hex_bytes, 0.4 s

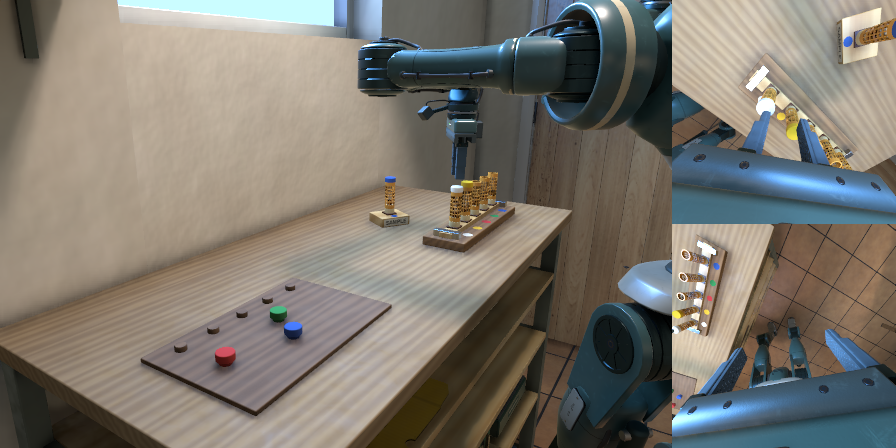R 661 16 1158, 0 100 0, 100 0 9, 110. L 276 234 1168, 0 100 1, 5 -1 100, 38. Base. Camera 392, 0 29 96, 100 0 0

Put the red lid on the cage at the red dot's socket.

800800800800800800000B6B4B487E8047FE6DBA5E800800800
